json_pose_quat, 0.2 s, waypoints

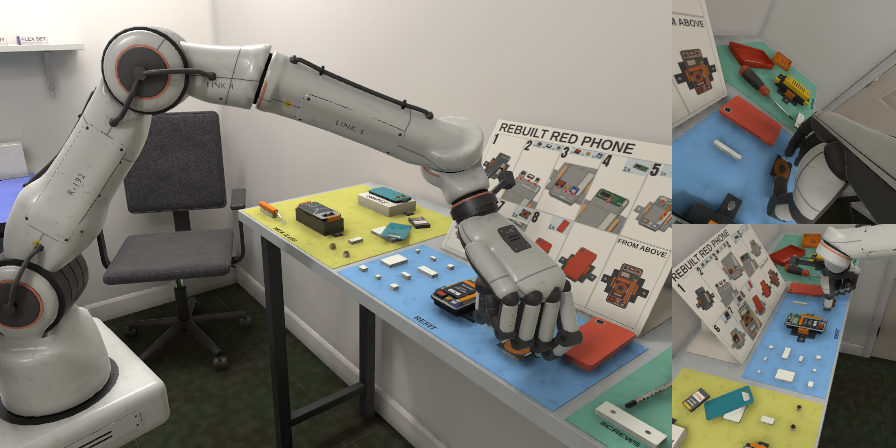R 527 -507 13, -1 1 -100, -18 -98 0, 23, tips 24 36 155, 24 98 156, 9 62 106, -14 57 94, -30 55 85. Camera -74 -772 433, 64 68 -35, 72 -69 -2
{"arm": {"position": [0.527, -0.507, 0.013], "rotation": [0.003, -0.996, 0.088, 0.006], "gripper": 0.023, "thumb": [0.024, 0.036, 0.155], "index": [0.024, 0.098, 0.156], "middle": [0.009, 0.062, 0.106], "ring": [-0.014, 0.057, 0.094], "little": [-0.030, 0.055, 0.085]}}

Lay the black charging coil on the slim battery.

{"arm": {"position": [0.528, -0.506, 0.008], "rotation": [0.002, -0.996, 0.087, 0.005], "thumb": [0.023, 0.036, 0.155], "index": [0.023, 0.097, 0.156], "little": [-0.030, 0.055, 0.084]}}
